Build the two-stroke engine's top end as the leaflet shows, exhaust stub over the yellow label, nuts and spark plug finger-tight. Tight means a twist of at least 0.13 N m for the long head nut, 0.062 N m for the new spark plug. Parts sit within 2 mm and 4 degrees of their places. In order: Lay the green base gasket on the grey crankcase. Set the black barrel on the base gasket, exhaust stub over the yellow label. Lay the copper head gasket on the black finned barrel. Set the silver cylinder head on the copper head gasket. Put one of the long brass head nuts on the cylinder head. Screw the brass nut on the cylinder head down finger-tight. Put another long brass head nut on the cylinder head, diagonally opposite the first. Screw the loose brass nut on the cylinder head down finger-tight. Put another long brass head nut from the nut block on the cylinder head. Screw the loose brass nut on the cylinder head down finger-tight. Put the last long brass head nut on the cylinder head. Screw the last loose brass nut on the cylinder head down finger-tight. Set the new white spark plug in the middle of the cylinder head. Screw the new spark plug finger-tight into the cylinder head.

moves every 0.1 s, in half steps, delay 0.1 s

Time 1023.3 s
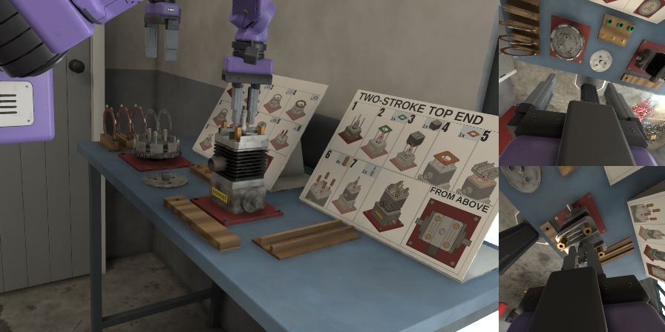C516 R501544491500600500594500534021e492465411 L446519553500600500560500420094e365445542

R500500500500342498500e527552487
R500500500500342500500
R500500498500344500500
R502500498500344500500e519550492
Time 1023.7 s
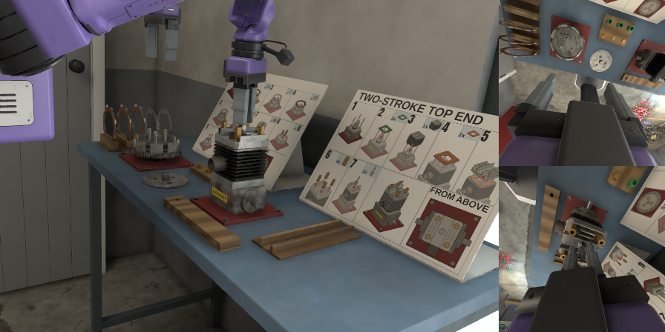C516 R500544491500600500531500595021e497474408 L446519553500600500560500420094e365445542

R500500500500344498500
R500500500500342498500e517552496
R500500500500350498500
R500502500500392500500
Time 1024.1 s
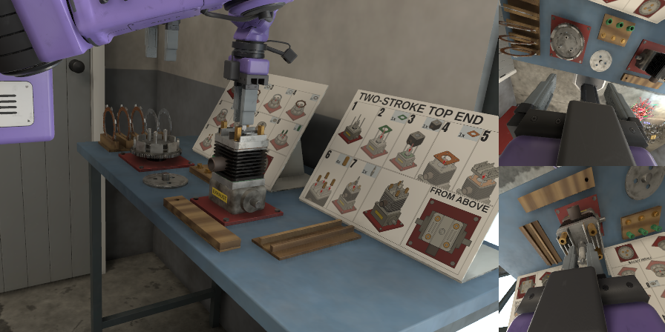C516 R501544491500600500446500584021e500482407 L446519553500600500560500420094e365445542

R500502500500450500479
R500500500500530500500
R498500500500594500500e494476501
R500500500500636500500
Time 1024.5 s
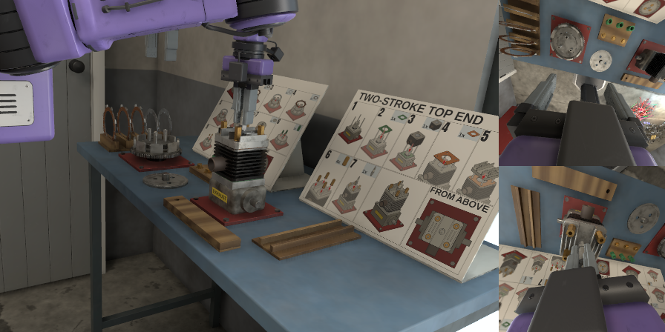C516 R501544491500600500417500556011e501485407 L446519553500600500560500420094e365445542

R500500500500652500500
R500500500500656500500e483454504
R500500500500658500500
R500500500500658502500
